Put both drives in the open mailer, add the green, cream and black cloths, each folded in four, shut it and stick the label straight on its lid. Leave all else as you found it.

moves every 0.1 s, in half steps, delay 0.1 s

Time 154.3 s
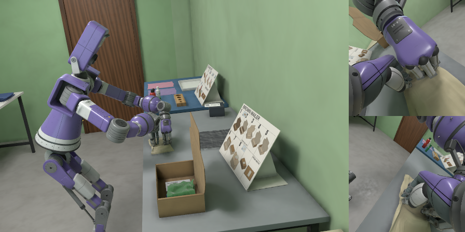C519 R452691682500600501492499600000t515539624i523550625m505550626r488547622e422631594 L471690683500600499492501600000t516461624i522449626m504449625r488453622e415637754

R500466500 L502466499e509480509
R500462500 L502462499
R498460501 L500460500
R498460501 L500460500
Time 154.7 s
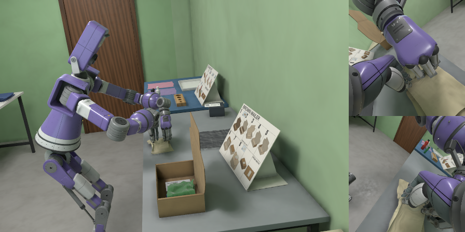C519 R452683682500600501492499600000t515539624i523550625m505550626r488547622e423628592 L471683683500600499492501600000t516461624i522449626m504449625r488453622e416633756

R500458500 L500460500
R500460500 L502460499
R499460503 L500460500
R499460503 L499460498
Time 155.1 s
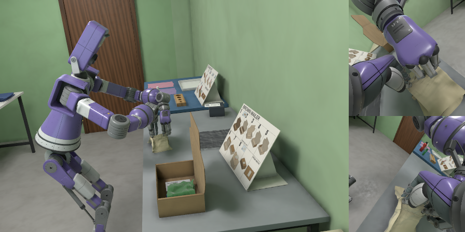C519 R452676682500600501492499600000t515539624i523550625m505550626r488547622e424626592 L472676683500600499492501600000t516461624i522449626m504449625r488453622e417631757

R500460500 L500460500
R500460500 L501460497
R500458500 L502460499
R498460501e508476499 L500460500
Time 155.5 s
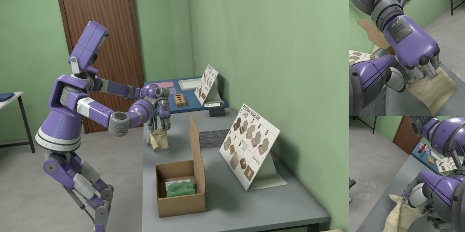C519 R452667682500600501492499600000t515539624i523550625m505550626r488547622e425622591 L471667683500600499492501600000t516461624i522449626m504449625r488453622e419628757

R500460500 L500460500
R501460502 L500458500
R500464500 L501462497
R498468501 L501468497
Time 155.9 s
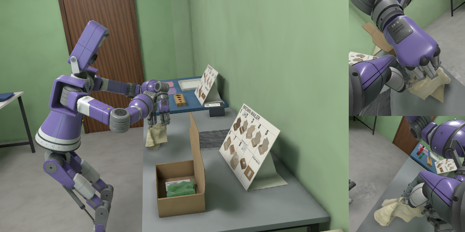C519 R452658682500600501492499600000t515539624i523550625m505550626r488547622e427617591 L472658683500600499492501600000t516461624i522449626m504449625r488453622e420624758

R500472500 L499474498
R500482500 L500482500
R500490500 L501490502
hold
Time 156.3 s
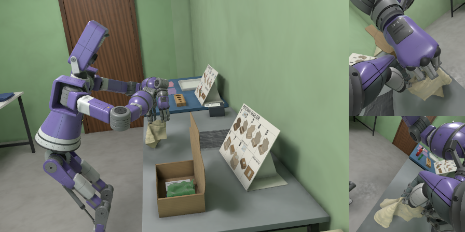C519 R452654682500600501492499600000t515539624i523550625m505550626r488547622e428615591 L471654683500600499492501600000t516461624i522449626m504449625r488453622e421622758

L500500500
hold
hold
hold
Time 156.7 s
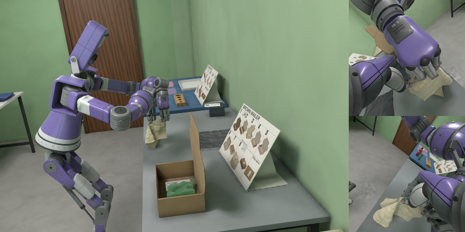C519 R452654682500600501492499600000t515539624i523550625m505550626r488547622e428615591 L471654683500600499492501600000t516461624i522449626m504449625r488453622e421622758

hold
hold
hold
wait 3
R502504499 L503504497
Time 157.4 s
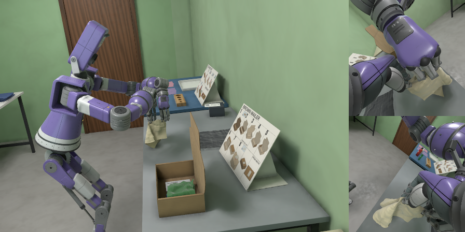C519 R452654682500600501492499600000t515539624i523550625m505550626r488547622e428615591 L471654683500600499492501600000t516461624i522449626m504449625r488453622e421622758

R505510496 L504510494
R507518490 L507518490
R507522486 L509522487
R507526481 L508526483
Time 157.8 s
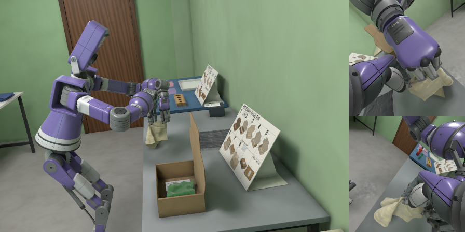C519 R453656681500600501492499600000t515539624i523550625m505550626r488547622e427616591 L472656681500600499492501600000t516461624i522449626m504449625r488453622e422623757

R505530478 L506528480
R505532476 L505532476
R505530476 L506530475
R506530475 L506530475e506506480
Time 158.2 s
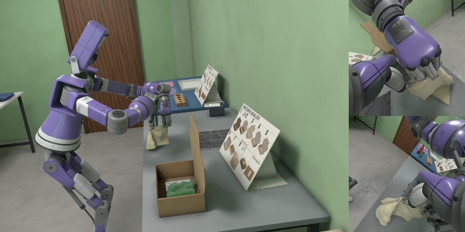C519 R454662677500600501492499600000t515539624i523550625m505550626r488547622e425619588 L474662677500600499492501600000t516461624i522449626m504449625r488453622e422625753

R506530473 L506530475
R504530474 L504530474
R504528474 L504528474
R504528474 L503528472
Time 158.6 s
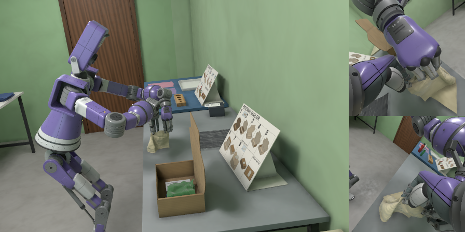C519 R455668671500600501492499600000t515539624i523550625m505550626r488547622e422621585 L475668672500600499492501600000t516461624i522449626m504449625r488453622e423627748

R505528472 L506528473
R505530472e486500484 L505528472
R503528472 L505528472
R503526472 L505528472
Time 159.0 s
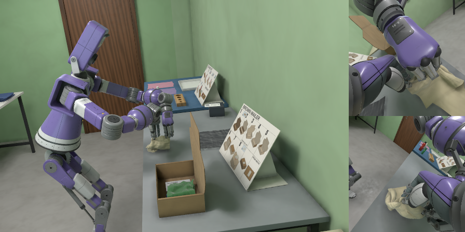C519 R456674666500600501492499600000t515539624i523550625m505550626r488547622e419622582 L476674666500600499492501600000t516461624i522449626m504449625r488453622e424629743

R502528471 L503530472
R504528470 L503528472
R504528470 L504526470
R502528471 L504526470
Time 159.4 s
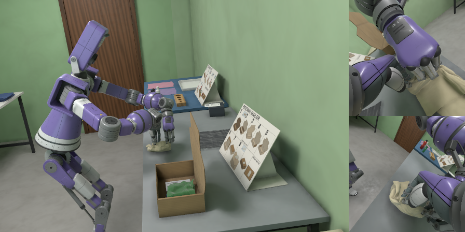C519 R457680660500600501492499600000t515539624i523550625m505550626r488547622e416623580 L476680660500600499492501600000t516461624i522449626m504449625r488453622e424631736

R502528471 L502526471
R502526471 L502526471
R502524471 L503526472
R503524472 L503524472
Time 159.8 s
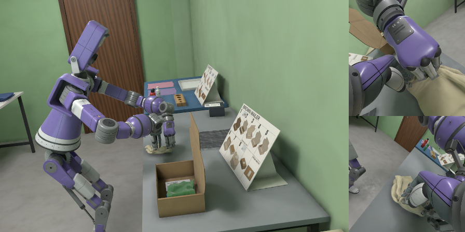C519 R457686654500600501492499600000t515539624i523550625m505550626r488547622e413624577 L477685654500600499492501600000t516461624i522449626m504449625r488453622e424632730

R503520477 L503520477
R501516482 L503514481
R501510487 L501510488
L501504493
